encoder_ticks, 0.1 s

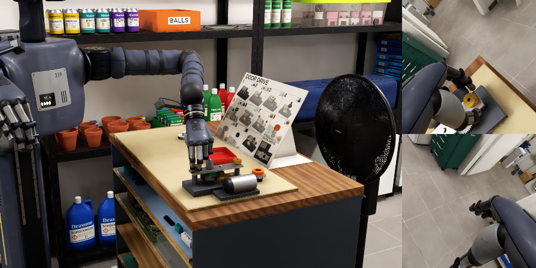R joints 2 112 14 122 95 -61 40, 454 -353 306, 0 0 -100, 100 0 0, 96, tips 15 -12 123, 21 106 124, 4 106 125, -13 107 122, -28 104 102. L joints 87 60 -98 114 74 -46 17, 511 180 95, 0 1 -100, -73 68 1, 32, tips 15 -24 124, 24 -70 125, 6 -70 125, -10 -40 65, -21 -39 58. Torso joints 673. Base. Camera 1283 -882 590, -55 78 -29, 82 58 0
2076,3328,2205,3433,3127,1350,2502,96,15,-12,123,21,106,124,4,106,125,-13,107,122,-28,104,102,3040,2725,933,3346,2888,1528,2245,32,15,-24,124,24,-70,125,6,-70,125,-10,-40,65,-21,-39,58,673,0,0,2048

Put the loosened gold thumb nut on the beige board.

2075,3331,2208,3430,3132,1349,2500,96,15,-12,123,21,106,124,4,106,125,-13,107,122,-28,104,102,3042,2715,941,3263,3144,1532,1855,32,15,-23,124,24,-70,125,6,-70,125,-10,-40,65,-21,-39,59,671,0,0,2048
